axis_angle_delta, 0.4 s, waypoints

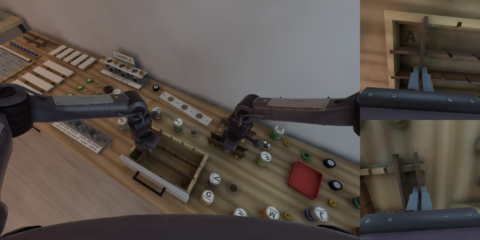R 467 -220 37, 0 0 -100, -87 50 0, 5. L 458 137 59, 0 0 -100, -50 -87 0, 5. Base. Head 0 55. Camera 129 -1 748, 57 0 -82, 0 -100 0

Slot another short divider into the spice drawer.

right position: 0.0 0.0 0.0; rotation: 0.28 -0.95 -0.17 0.1; gripper: 0.0
left position: -0.1 0.1 -0.1; rotation: -0.32 -0.84 0.44 0.3; gripper: 0.0
base: 0.0 0.0 0.0
head: -0.1 -0.1
